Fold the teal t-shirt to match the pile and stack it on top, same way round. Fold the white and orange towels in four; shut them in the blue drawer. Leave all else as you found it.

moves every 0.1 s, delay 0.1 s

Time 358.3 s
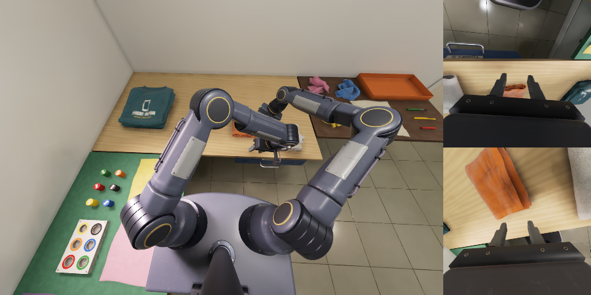C561 R556666380467594504585531457045e610582313 L542665342471593522404471497045e492567321 E503560

R511498494500508498500 L464492508496501494500
R512499493500508498500 L466492508496501494500
R514499492501510498500 L467493509496501495500
R515499490502512498500 L468493509497501495500
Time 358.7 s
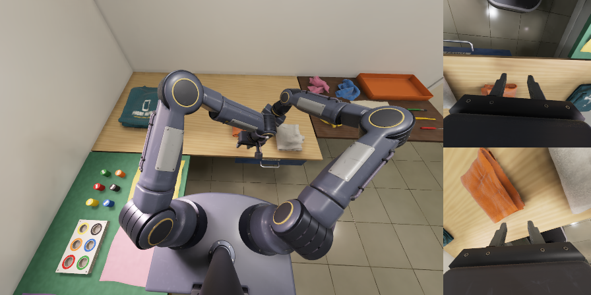C561 R561666378470595507581529448045e611579310 L530662345478596519402478500045e478562324 E503560

R517499487503513498500 L468494510497501494500
R519499485504512498500 L469494510496501494500
R520499483504512498500 L471495510496501494500
R521499482503513498500 L473496510497501495503e469496497
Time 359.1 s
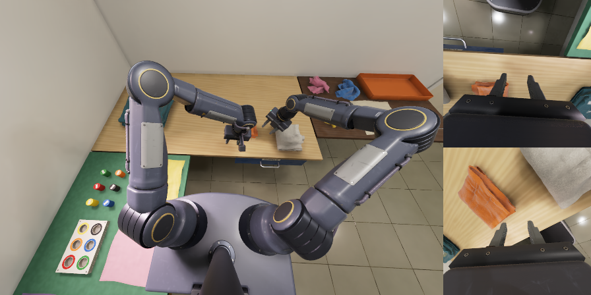C561 R569666373475595517570530435045e614570301 L515659350488598513401487502045e458558324 E503560

R521499481503513498500 L475496511498501496500e474496496
R520499480503512498500 L475496511500500497505
R517499479503512498500 L477496512501500498500
R515499479504512497500 L477497513501500498503
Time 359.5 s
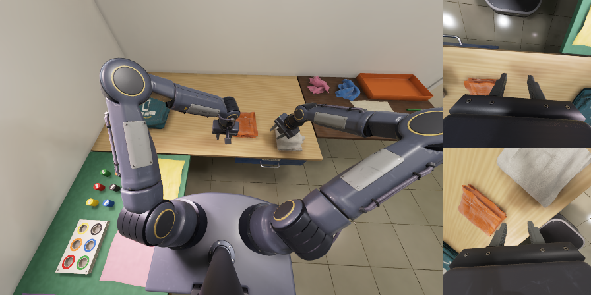C561 R577666366481595524559531426045e615564294 L506658354493599511400493504048e450556323 E503560

R512499479504513497500 L477497514501500498500
R509499479504513498500 L478497513501500498500
R505501479505512500500 L479497514501500498500
R504502479507511501500 L481497514500500498503
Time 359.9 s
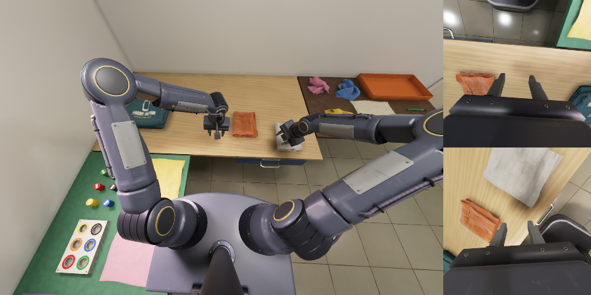C561 R583666358489594532546534418045e610555288 L497657360496599513400495504051e442556321 E503560

R502503482507509502500 L485498512500500498500
R499502486505507502500e484488502 L490499509
R494506484501504504500e479490509 L492499507501500499500
R494506484501504504500e469488515 L493499506
